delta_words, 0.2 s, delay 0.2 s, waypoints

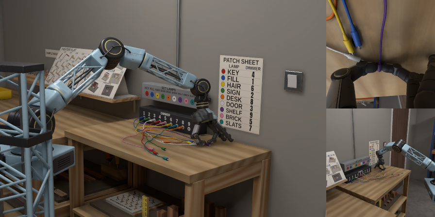R 219 569 2063, 14 97 -20, 87 -2 49, 8, tips 0 -19 156, 30 124 157, 0 12 155, -30 120 161. Base. Camera 573, 0 19 98, 100 -1 0

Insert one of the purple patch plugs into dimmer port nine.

R down 2 near 1 tipaway 0 open 15t500495503i500502499m500510505r500505496 B500500500
